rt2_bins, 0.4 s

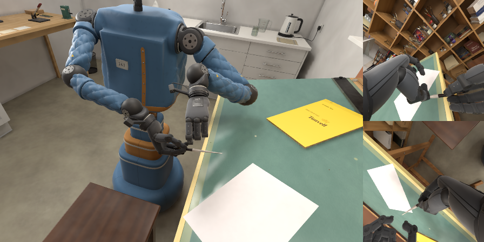R 450 345 992, 4 99 10, 17 9 -98, 0, tips 17 41 122, 24 50 123, 6 55 125, -13 48 121. L 469 383 1053, 32 23 -92, -92 -17 -36, 12, tips 17 -27 107, 26 -66 109, 6 -44 75, -13 -40 66. Camera 903 440 1464, -77 -18 -61, -29 95 8

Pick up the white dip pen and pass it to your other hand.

0 147 122 146 126 129 126 253 127 126 129 128 129 129 128 128 128 128 127 128 128 128 128 128 128 128 223 128 128 128 128 128 128 128 128 128 128 128 128
